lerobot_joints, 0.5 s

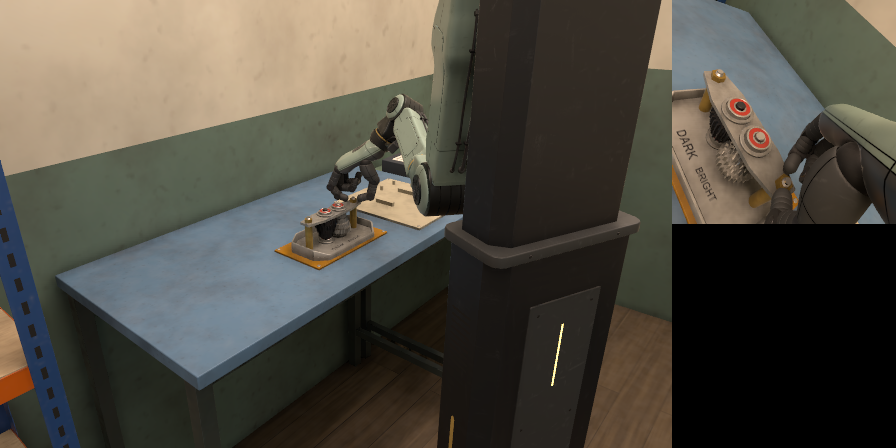R joints 19 6 103 35 -93 -64, 534 -25 76, 1 -1 -100, 61 79 0, 9, tips 22 36 128, 24 77 130, 8 53 90, -13 49 79. Torso joints 778. Base. Camera -642 552 593, 84 -37 -40, -42 -91 -2
{"j1.pos": 18.7, "j2.pos": 5.8, "j3.pos": 102.5, "j4.pos": 34.6, "j5.pos": -93.3, "j6.pos": -64.4, "grip.pos": 8, "thumb_x.pos": 22.2, "thumb_y.pos": 36.3, "thumb_z.pos": 128.2, "index_x.pos": 23.6, "index_y.pos": 76.8, "index_z.pos": 130.3, "middle_x.pos": 8.3, "middle_y.pos": 52.8, "middle_z.pos": 89.6, "ring_x.pos": -13.3, "ring_y.pos": 48.6, "ring_z.pos": 79.3, "t1.pos": 778.3, "forward.pos": 0.0, "left.pos": 0.0, "turn_left.pos": 0.0}

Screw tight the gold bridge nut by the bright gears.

{"j1.pos": 19.0, "j2.pos": 10.1, "j3.pos": 97.1, "j4.pos": 37.6, "j5.pos": -100.2, "j6.pos": -74.9, "grip.pos": 8, "thumb_x.pos": 23.1, "thumb_y.pos": 36.5, "thumb_z.pos": 128.5, "index_x.pos": 23.5, "index_y.pos": 76.5, "index_z.pos": 130.4, "middle_x.pos": 8.2, "middle_y.pos": 52.8, "middle_z.pos": 89.7, "ring_x.pos": -13.3, "ring_y.pos": 49.1, "ring_z.pos": 78.6, "t1.pos": 778.3, "forward.pos": 0.1, "left.pos": 0.0, "turn_left.pos": 0.0}
